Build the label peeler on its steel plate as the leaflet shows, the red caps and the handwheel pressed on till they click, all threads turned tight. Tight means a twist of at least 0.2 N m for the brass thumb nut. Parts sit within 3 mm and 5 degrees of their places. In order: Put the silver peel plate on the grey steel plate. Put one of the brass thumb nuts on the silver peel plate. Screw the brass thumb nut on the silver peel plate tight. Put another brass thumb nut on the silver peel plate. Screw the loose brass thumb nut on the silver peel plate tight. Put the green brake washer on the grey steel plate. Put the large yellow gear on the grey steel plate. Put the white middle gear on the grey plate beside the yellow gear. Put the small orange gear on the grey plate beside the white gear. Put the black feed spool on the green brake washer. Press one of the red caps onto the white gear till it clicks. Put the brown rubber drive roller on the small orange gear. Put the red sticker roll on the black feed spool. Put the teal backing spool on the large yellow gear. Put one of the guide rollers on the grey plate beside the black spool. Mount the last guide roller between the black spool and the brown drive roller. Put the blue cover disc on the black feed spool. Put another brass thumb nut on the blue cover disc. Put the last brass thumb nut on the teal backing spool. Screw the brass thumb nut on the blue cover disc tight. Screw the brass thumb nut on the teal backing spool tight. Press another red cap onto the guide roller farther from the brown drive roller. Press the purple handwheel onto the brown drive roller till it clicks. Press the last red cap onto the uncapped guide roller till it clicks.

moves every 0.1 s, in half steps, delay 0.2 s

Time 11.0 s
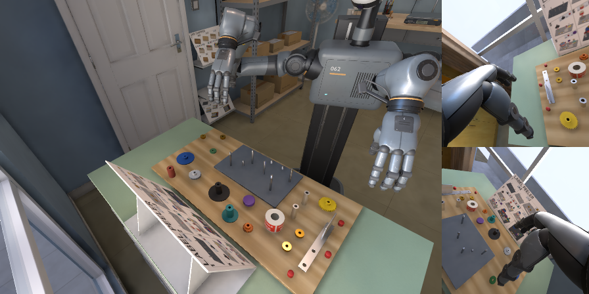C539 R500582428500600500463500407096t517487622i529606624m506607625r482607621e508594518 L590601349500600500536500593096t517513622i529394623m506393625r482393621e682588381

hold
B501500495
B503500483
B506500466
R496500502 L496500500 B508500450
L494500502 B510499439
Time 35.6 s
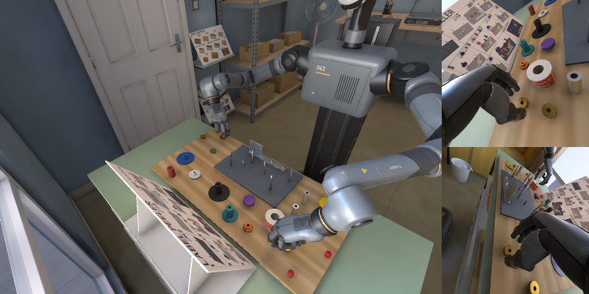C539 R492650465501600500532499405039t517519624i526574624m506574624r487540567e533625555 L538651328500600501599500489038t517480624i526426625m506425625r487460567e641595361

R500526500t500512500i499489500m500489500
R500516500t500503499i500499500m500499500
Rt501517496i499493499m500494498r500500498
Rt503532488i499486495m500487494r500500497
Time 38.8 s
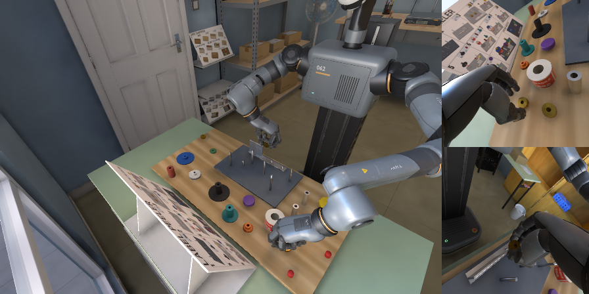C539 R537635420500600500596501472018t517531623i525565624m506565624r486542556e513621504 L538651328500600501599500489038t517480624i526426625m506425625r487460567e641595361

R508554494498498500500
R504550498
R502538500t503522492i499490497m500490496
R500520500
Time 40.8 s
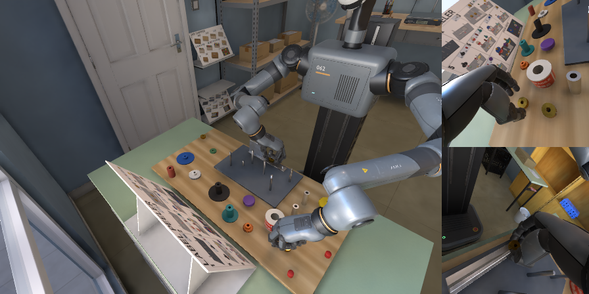C539 R541652416501600499598499480018t517530623i525565624m506564623r486542556e517627503 L538650328500600501599500489038t517480624i526426625m506425625r487460567e641595361

R500502500502494500500t500499500i500503500m500503500 L498500500
R500500500500458500500t500499500i500503500m500503500
R502498498500418500500t500497500i500504501m500504501e474438437 L500500500
R500500496500400500500i500502500m500503500e461398424 Le498492500
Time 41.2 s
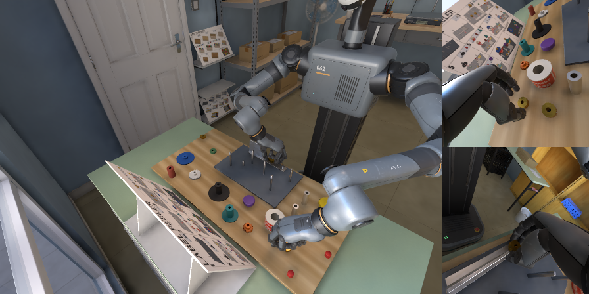C539 R541652416500600500599500484023t517527623i525567624m506566623r486542556e517626502 L538650328500600501599500489038t517480624i526426625m506425625r487460567e641595361

R498498496500398500500t500498499i500501500m500501500e471386422
R498498500502398500500t500498500r500499503e487390423
R498498502500398502500i500501500m500500501r500498506e500394426
R498498500500398500500m500501501r500498508e512398429
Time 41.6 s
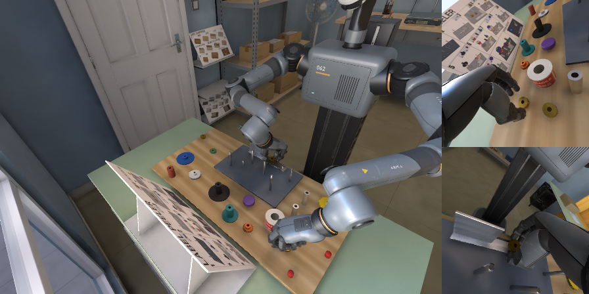C539 R541652416500600500584500555029t517524623i526569624m506569624r486542556e511609487 L538650327500600501599500489038t517480624i526426625m506425625r487460567e641594361

R500496498500398500500t500502501i500498501m500499501r500499508e520398437
R500498498500398500500t500504500i500496500m500496500e529398444 Le498502500
R500498500500406500500t500505500m500495500e531400456
R500498502502440500500t500505500i499494500m500495500
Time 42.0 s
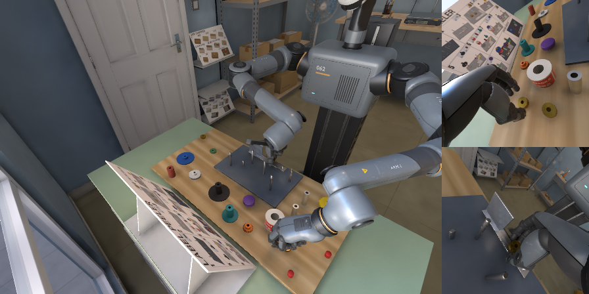C539 R541652415500600500522500598029t517524624i526569625m506569625r487540565e513586472 L538651327500600501599500489038t517480624i526426625m506425625r487460567e641594361

Rt500504500m500501500
R500500500500498500500t500505499i500498500m500497499
Rt501519494i499493497m500491496r500500497
R500500500500508500500t502523492i499491496m500489495e502496498
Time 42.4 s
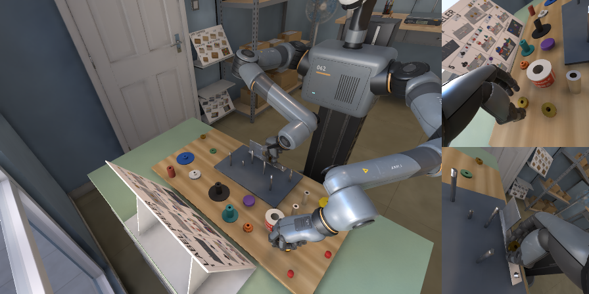C539 R541651416500600501486499599022t517527624i525564625m506566625r487540567e517574466 L538650328500600501599500489038t517480624i526426625m506425625r487460567e641594361

R500500502500542500500t502517495i500494498m500492497r500500497e496498506
R502500502498580500500t502517495i499493498m500490497r500500497
R500500502498600500500r500500497e480506529
R500500502500602500500t501517495i499491498r500500497
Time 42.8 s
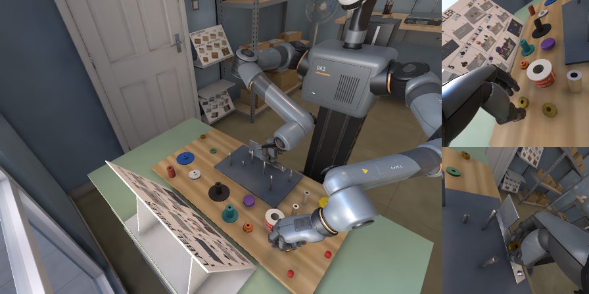C539 R541652415500600500507500600018t517530623i525564624m506565624r487540564e517573467 L538651327500600501599500489038t517480624i526426625m506425625r487460567e641594361

R500500502500602500500t502519494i499491497m500489496r500500497e473498548
R500500500498602500500t502521493i499491497m500488496
R500502500498602500500t502520493m500489496r500501497e470490570 L502500500
R500502500498602500500t502519494
